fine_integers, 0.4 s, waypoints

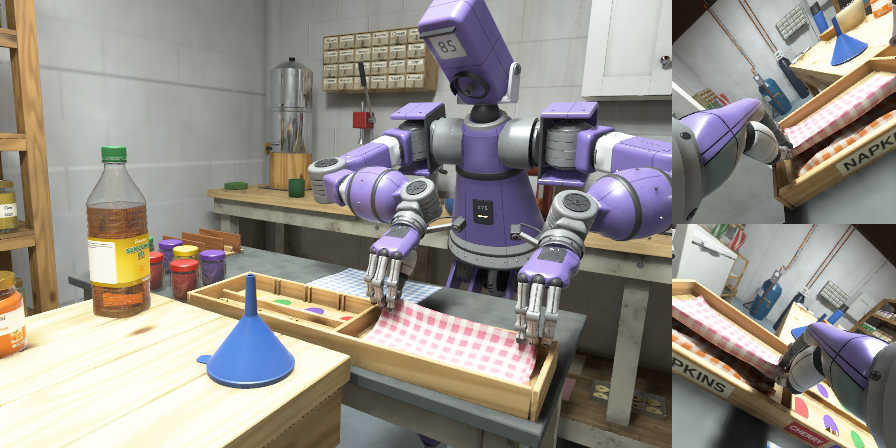R 602 19 60, 31 1 -95, 95 4 31, 0, tips 16 40 123, 22 54 125, 4 53 124, -12 48 122. L 600 239 59, 31 -1 -95, -95 2 -31, 0, tips 14 -41 125, 21 -53 126, 4 -56 123, -13 -49 122. Base. Camera 1295 364 333, -82 -54 -18, -55 83 3
60161,1903,5956,20080,20970,3324,0,1626,4015,12262,2187,5434,12544,438,5315,12449,-1238,4801,12197,60011,23918,5942,-20256,20764,-3342,0,1436,-4146,12465,2084,-5273,12632,379,-5643,12345,-1296,-4940,12175,0,0,0

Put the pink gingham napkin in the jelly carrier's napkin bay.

60026,1862,6103,20227,21124,3055,1370,1515,3120,12456,2065,6233,12562,426,6269,12571,-1237,6086,12187,59828,23899,6064,-20428,20939,-3046,1387,1540,-3153,12428,2076,-6343,12618,378,-6257,12560,-1245,-6153,12167,0,-1,0
